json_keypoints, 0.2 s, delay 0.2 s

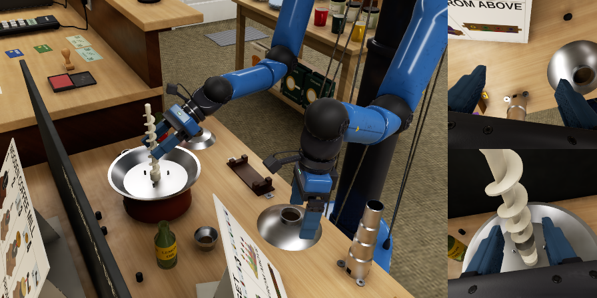R 701 -102 187, 86 -7 -50, -8 -100 0, 53. L 564 295 187, 10 0 -100, -55 -83 -5, 94. Base. Camera 1050 693 769, -48 -67 -57, -81 58 1
{"right": {"points": [597.2, -94.3, 246.6, 703.7, -66.1, 186.8, 698.3, -138.4, 186.9]}, "left": {"points": [552.2, 295.6, 306.6, 532.5, 247.6, 184.3, 595.6, 342.4, 190.1]}, "base": [0.0, 0.0, 0.000]}

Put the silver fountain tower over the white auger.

{"right": {"points": [556.6, -92.9, 269.6, 662.2, -64.4, 208.4, 656.7, -136.7, 208.3]}, "left": {"points": [527.3, 325.1, 325.2, 520.4, 267.3, 205.8, 583.3, 362.3, 210.6]}, "base": [0.2, 0.1, 0.000]}
